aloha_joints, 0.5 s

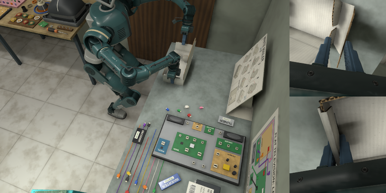R joints 86 35 -96 91 86 -82 58, 494 -156 745, 0 0 -100, 2 100 0, 8. L joints 88 37 -81 91 100 -82 53, 498 103 853, -1 -33 -94, 2 94 -33, 26. Torso joints 240. Base. Camera 705 -1056 1876, -25 52 -81, 94 33 -7
[1.530, 0.647, -1.411, 1.592, 1.749, -1.437, 0.917, 0.24, 1.504, 0.617, -1.677, 1.596, 1.509, -1.429, 1.005, 0.08, 0.240, 0.000, 0.000, 0.000]

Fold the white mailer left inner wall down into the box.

[1.301, 0.932, -1.323, 1.544, 1.927, -1.289, 0.497, 0.24, 1.491, 0.614, -1.685, 1.591, 1.501, -1.416, 1.005, 0.00, 0.241, 0.000, 0.000, 0.000]
